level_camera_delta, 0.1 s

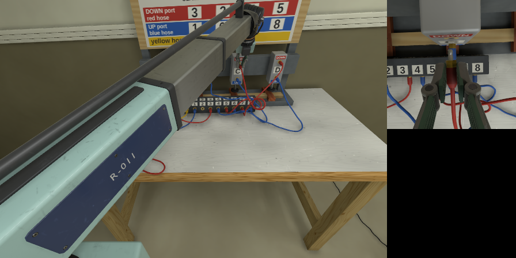R 208 310 869, 1 90 43, 100 0 -3, 13. Base. Camera 563, -3 62 78, 100 5 0

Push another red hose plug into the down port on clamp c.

R500500500500500500487 B500500500
